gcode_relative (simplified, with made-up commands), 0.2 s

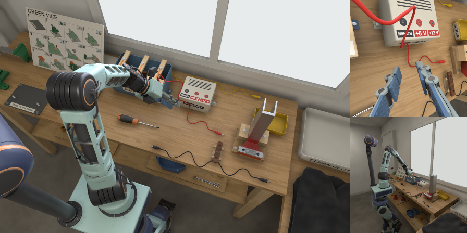R 469 -70 116, 24 -55 -80, 7 -81 58, 34. Base. Camera -104 -283 1091, 46 16 -87, 31 -95 -1

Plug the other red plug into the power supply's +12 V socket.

G91 G1 X-1.2 Y-34.8 Z-10.7 A0.4 B7.6 C8.0 S33.8
